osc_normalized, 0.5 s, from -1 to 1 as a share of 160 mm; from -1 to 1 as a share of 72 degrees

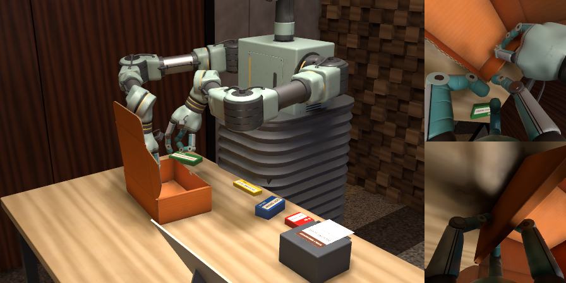R 506 -102 34, 6 5 -100, 12 99 5, 5, tips 0 -15 144, 5 5 141, -7 4 142. L 416 -80 115, 39 -29 -88, 85 -25 46, 10, tips 0 0 146, 16 -9 109, -17 -10 109. Base. Camera 1166 1147 657, -56 -76 -34, -80 60 -1

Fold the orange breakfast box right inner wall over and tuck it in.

[0.000, 0.000, 0.000, 0.000, 0.000, 0.000, 1.00, 0.000, 0.001, -0.007, 0.006, -0.006, 0.000, 0.000, 0.000, 0.000, 0.024, -0.036, -0.024, 0.046, -0.057, -0.127, 0.86, 0.000, 0.000, 0.000, 0.000, 0.000, 0.000, 0.000, 0.000, 0.000, 0.000, 0.000, 0.000]
